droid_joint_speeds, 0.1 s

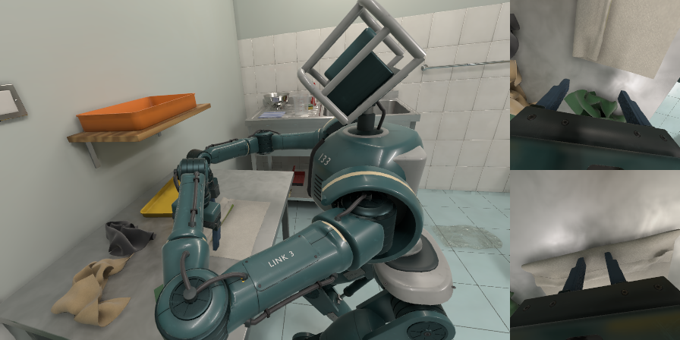R joints 85 11 -80 76 83 -97 65, 503 -4 852, 0 1 -100, -1 -100 -1, 36. L joints 88 48 -75 115 85 -98 -25, 440 181 908, 17 -1 -98, -98 1 -17, 90. Torso joints 272. Base. Camera 121 606 1330, 28 -86 -42, -96 -26 -10

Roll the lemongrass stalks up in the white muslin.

[-0.02, 0.03, 0.00, 0.10, -0.01, 0.00, 0.07, 0.67, 0.00, 0.00, 0.00, 0.00, 0.00, 0.00, 0.00, 0.18, 0.000, 0.000, 0.000, 0.00]
